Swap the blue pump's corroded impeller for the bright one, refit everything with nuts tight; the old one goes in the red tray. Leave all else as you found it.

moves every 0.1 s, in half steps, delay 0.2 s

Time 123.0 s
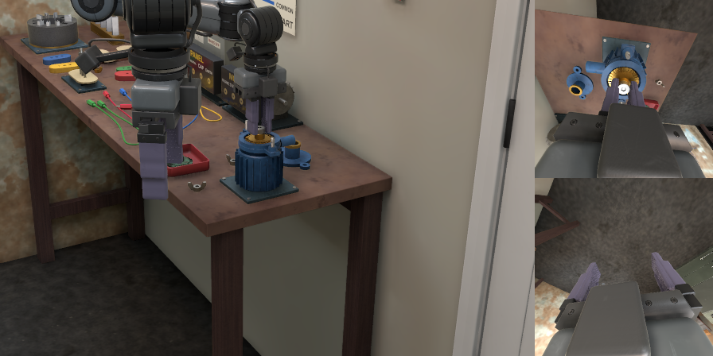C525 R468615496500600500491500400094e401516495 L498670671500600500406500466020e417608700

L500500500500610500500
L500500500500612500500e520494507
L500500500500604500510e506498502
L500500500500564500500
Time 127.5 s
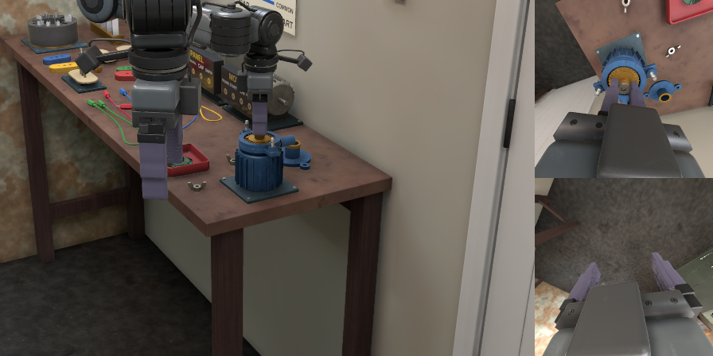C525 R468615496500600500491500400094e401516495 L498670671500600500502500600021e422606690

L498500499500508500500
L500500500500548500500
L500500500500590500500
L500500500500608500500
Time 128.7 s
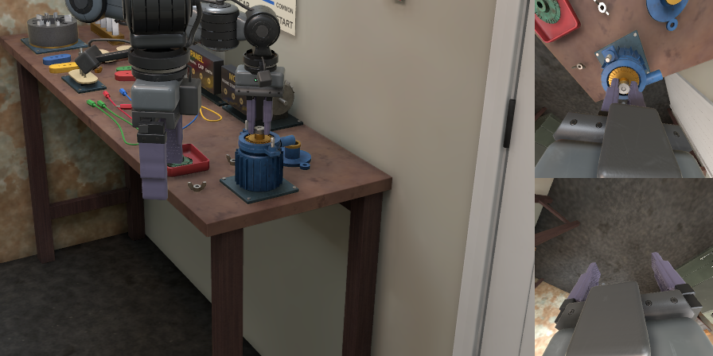C525 R468616496500600500491500400094e401516495 L498670671500600500598500479020e414608698

L500500500500612500500
L500500500500612500500
L500500500500610500500
L501500498500610500500
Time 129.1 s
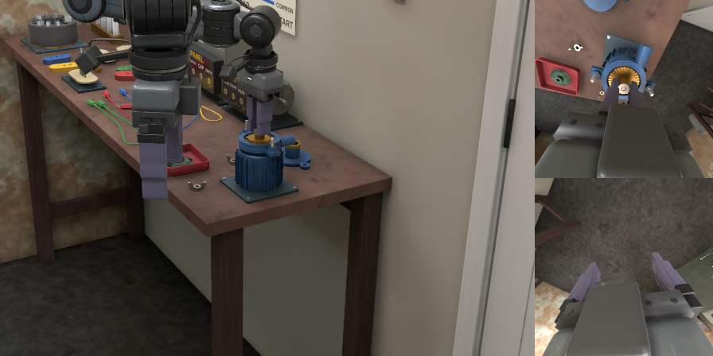C525 R468615496500600500491500400094e401516495 L498670671500600500538500407020e413608700

L501500498500612500500
L501500498500612500500
L501500498500610500500
L501500498500612500500
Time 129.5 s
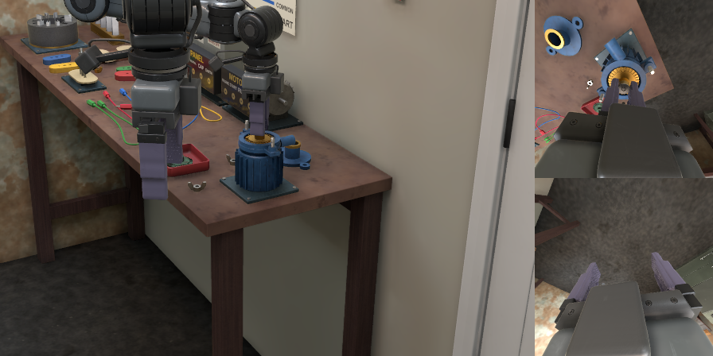C525 R468616496500600500491500400094e401516495 L498670671500600500464500407020e413608700

L501500498500612500500
L501500498500612500500e532498501
L501500498500612500500
L501500498500616500500
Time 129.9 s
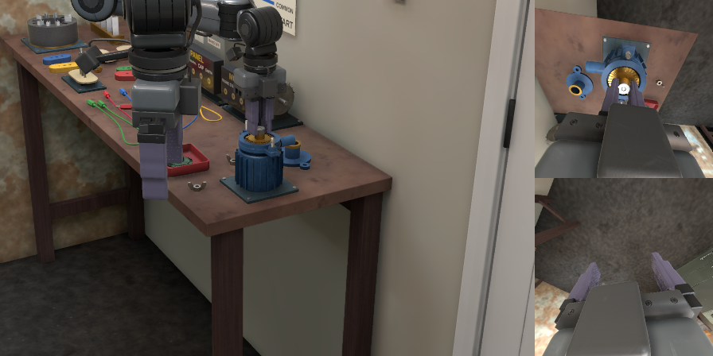C525 R468616496500600500491500400094e401516495 L498670671500600500403500475020e418607700

L500500500500618500500
L500500500501618498500e520494510
L502500501501610498500e508498506
L502500501500570500500
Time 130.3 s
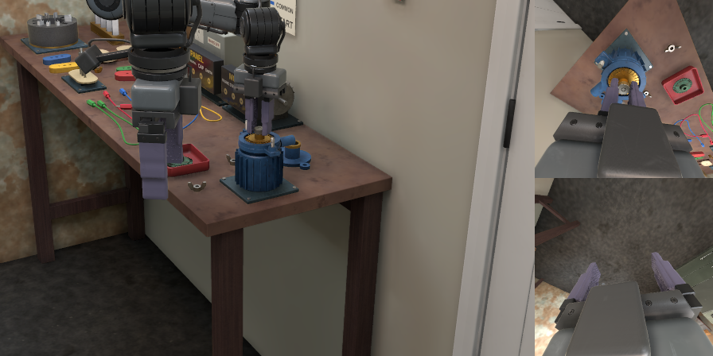C525 R468615496500600500491500400094e401516495 L498670671500600499412500547021e424607700

L502500501500528500500
hold
hold
L500500500501504498512
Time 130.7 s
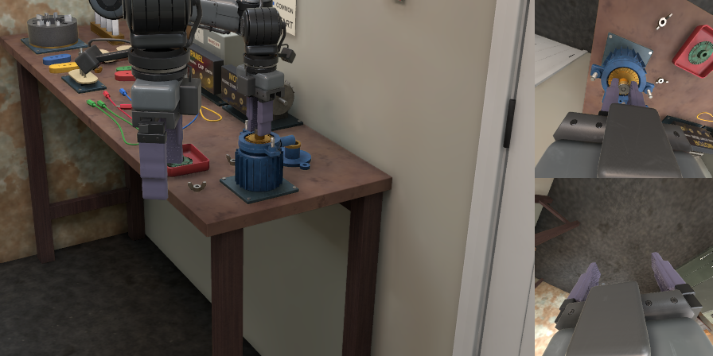C525 R468615496500600500491500400094e401516495 L498670671500600500437500578020e425606701

hold
L500500500500504500500
hold
hold
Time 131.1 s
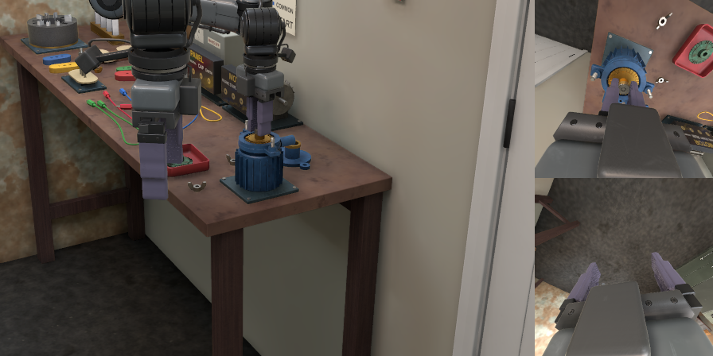C525 R468615496500600500491500400094e401516495 L498670671500600500437500578020e425606701

hold
L503486500500498500500
L505460504500494500500e473502446
L508452516500472500500e463502446
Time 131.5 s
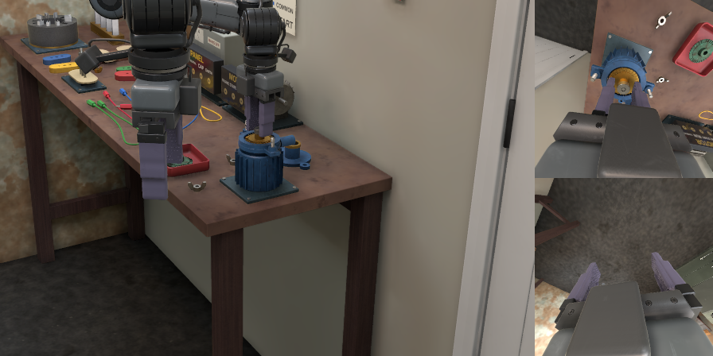C525 R468615496500600500491500400094e401516495 L498670671500600500438500579032e425606701

L513468537500436500500e478502476
L526484556500408500526
L530498561502394501500
L531508559502390501500
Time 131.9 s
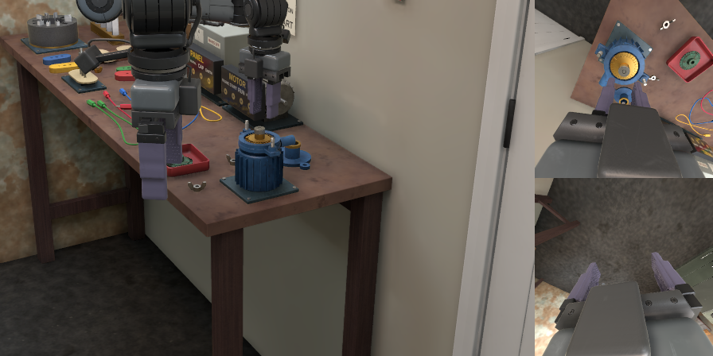C525 R468616496500600500491500400094e401516495 L501662676500600499415500553032e420607692

L531518557500390500500
L527528554501388498500
L525536550501388498500
L525540548500388500500
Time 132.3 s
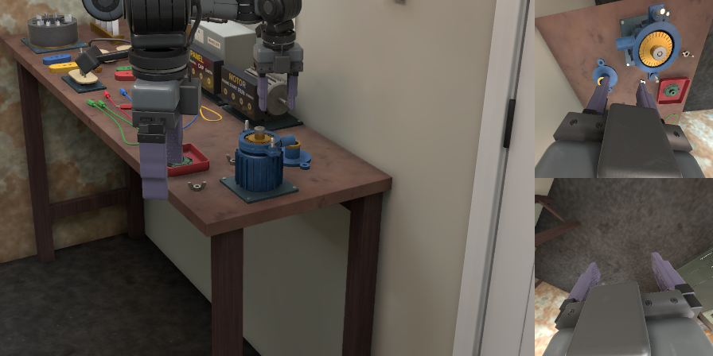C525 R468615496500600500491500400094e401516495 L508664689500600499404499471057e421607697

L524546545500388500500
L524550545501390498500
L523556546501390498500
L517556537500412500500
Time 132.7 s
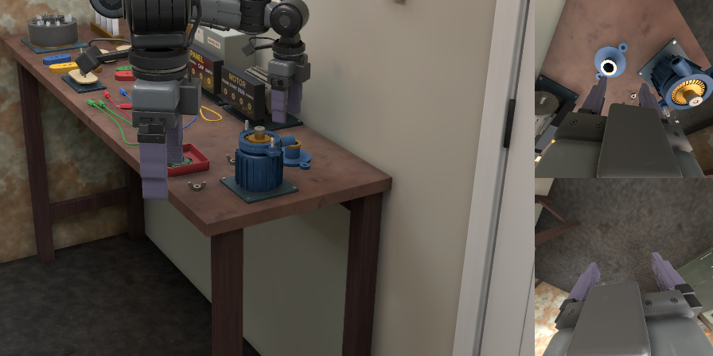C525 R468615496500600500491500400094e401516495 L514674700500600499461499408058e424606703

L510554520500448500500
L505540506501478498500
L500518503501494498500
L500502500
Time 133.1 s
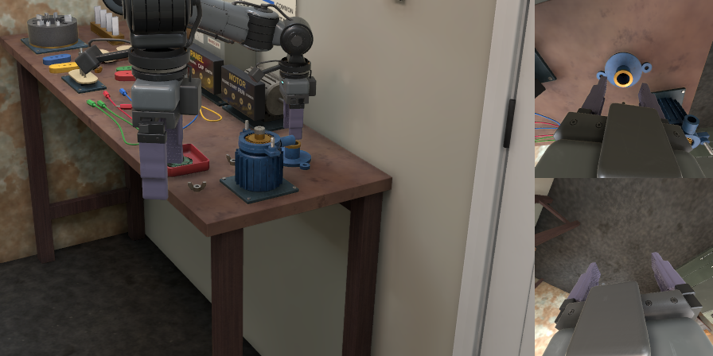C525 R468615496500600500491500400094e401516495 L517686707500600499516499401058e430605703

hold
hold
hold
L500524500
L500544500
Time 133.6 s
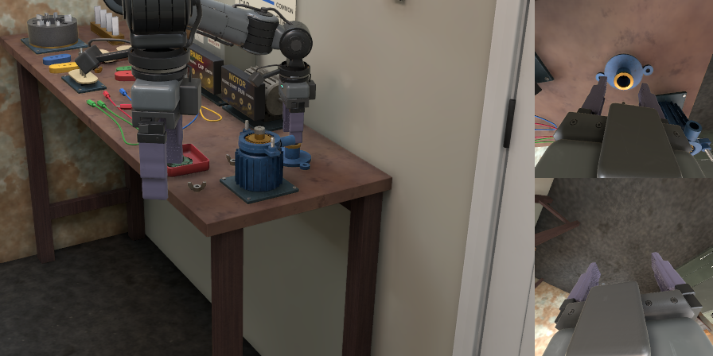C525 R468615496500600500491500400094e401516495 L517687707501600500516500401058e430605703

L500540500
L500528500
L500516500
hold
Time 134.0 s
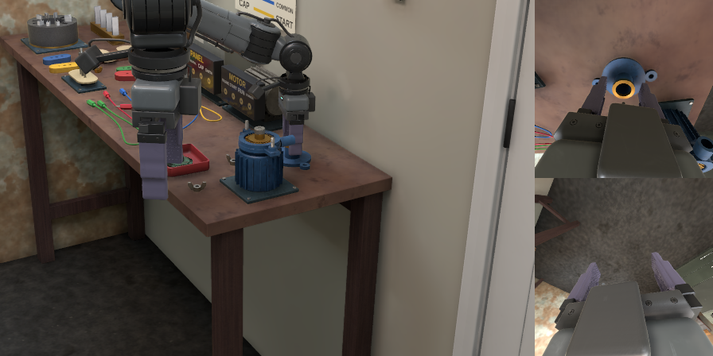C525 R468615496500600500491500400094e401516495 L517695707500600500516500401058e433604703

L500500500
hold
L500500500500500503460
L500500500500500503460
L501498498500500500460
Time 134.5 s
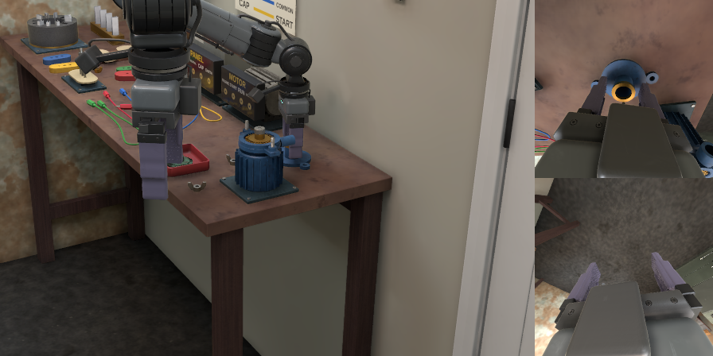C525 R468615496500600500491500400094e401516495 L517696707500600500516500401058e434603703

L500500500
hold
L500500500500500500460
L500500500500500500463
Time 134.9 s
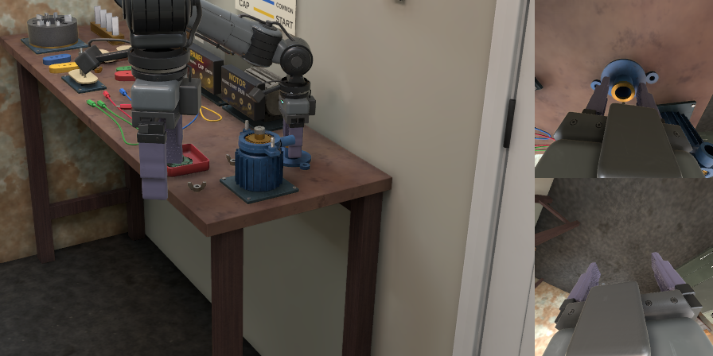C525 R468615496500600500491500400094e401516495 L517696707500600500516500401043e435603703

hold
L500494500
L501472498
L501444496
L496416485
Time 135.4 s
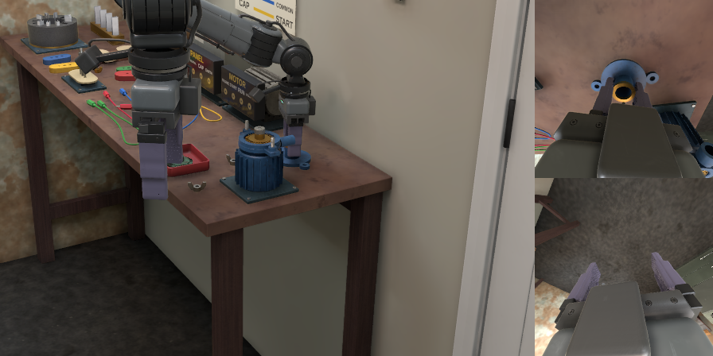C525 R468615496500600500491500400094e401516495 L517696707499600500516500401037e435603703

L487400473
L483396463
L479398458
L474406447
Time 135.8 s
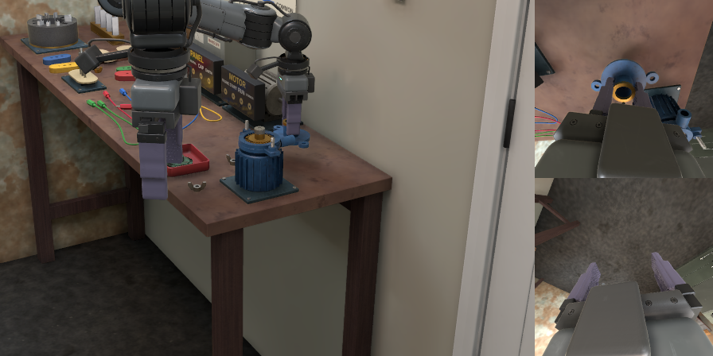C525 R468615496500600500491500400094e401516495 L515680703500600500516500401037e427606702

L466420434
L458446418
L455470408
L458490415
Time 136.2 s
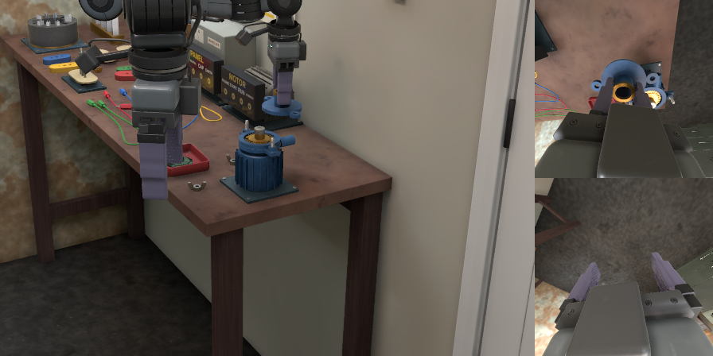C525 R468615496500600500491500400094e401516495 L508658689500600500516500401037e417608701

L464506430
L477522456
L490532480
L497524493
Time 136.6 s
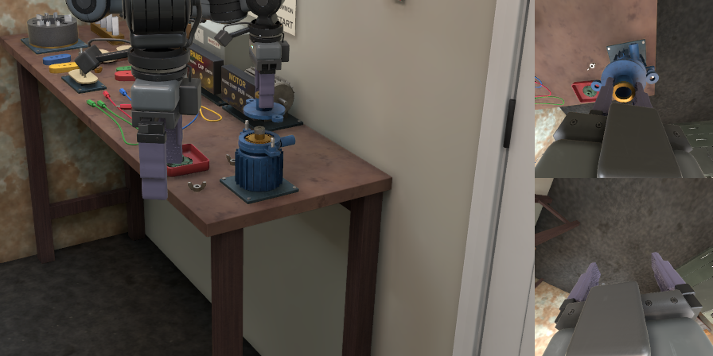C525 R468615496500600500491500400094e401516495 L499657672500600500516500401037e413608701

L501508498
L503500500
L502500501
hold
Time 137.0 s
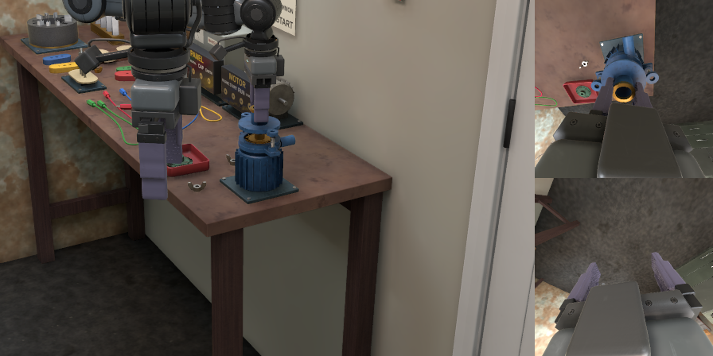C525 R468615496500600500491500400094e401516495 L498662671499600500516500401037e413608700

hold
hold
L500500500
L500504500
L500506500
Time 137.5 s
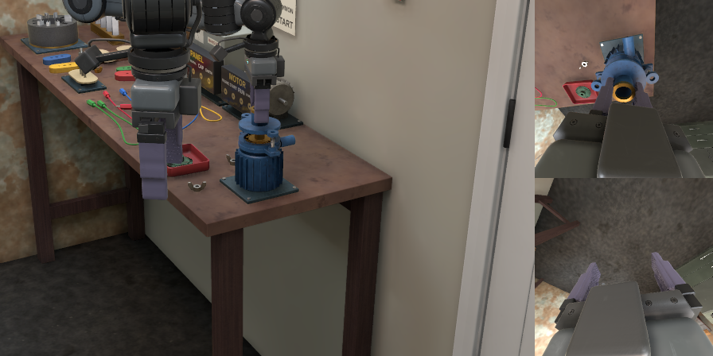C525 R468615496500600500491500400094e401516495 L498663671500600500516500401037e413608700

L502506501
L502506501
L501506498
L501506498
